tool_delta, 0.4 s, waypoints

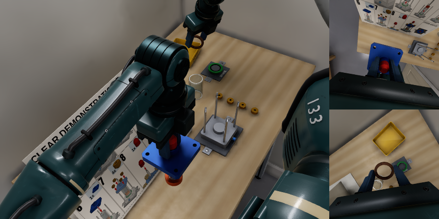R 62 622 825, -19 95 25, 81 1 58, 52. L -22 491 330, 0 100 0, 55 0 83, 27. Base. Camera 794, -5 76 65, 100 6 0

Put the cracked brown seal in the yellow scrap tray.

R567536562494516514490 L500500499500500500473
